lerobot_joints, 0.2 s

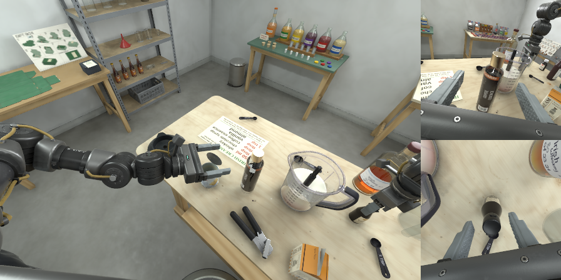R joints 98 71 -122 108 -66 -5 -82, 399 -502 104, -1 0 -100, 45 -89 -1, 58. L joints 69 41 -112 123 19 -14 -121, 459 3 233, 36 -92 -18, -93 -37 0, 87. Torso joints 920. Base. Head 5 49. Camera 128 7 693, 66 6 -75, 9 -100 0
{"right_j1.pos": 97.9, "right_j2.pos": 71.1, "right_j3.pos": -122.5, "right_j4.pos": 107.6, "right_j5.pos": -65.5, "right_j6.pos": -4.6, "right_j7.pos": -82.1, "right_grip.pos": 53, "left_j1.pos": 69.1, "left_j2.pos": 40.5, "left_j3.pos": -111.9, "left_j4.pos": 123.1, "left_j5.pos": 19.5, "left_j6.pos": -14.3, "left_j7.pos": -120.8, "left_grip.pos": 79, "t1.pos": 919.9, "forward.pos": 0.0, "left.pos": 0.0, "turn_left.pos": 0.0, "pan.pos": 4.9, "tilt.pos": 48.6}

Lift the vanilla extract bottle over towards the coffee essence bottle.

{"right_j1.pos": 98.0, "right_j2.pos": 71.2, "right_j3.pos": -122.5, "right_j4.pos": 107.7, "right_j5.pos": -65.5, "right_j6.pos": -4.6, "right_j7.pos": -82.2, "right_grip.pos": 53, "left_j1.pos": 69.1, "left_j2.pos": 40.5, "left_j3.pos": -112.0, "left_j4.pos": 123.1, "left_j5.pos": 19.5, "left_j6.pos": -14.3, "left_j7.pos": -120.8, "left_grip.pos": 79, "t1.pos": 919.8, "forward.pos": 0.0, "left.pos": 0.0, "turn_left.pos": 0.0, "pan.pos": 4.9, "tilt.pos": 48.6}
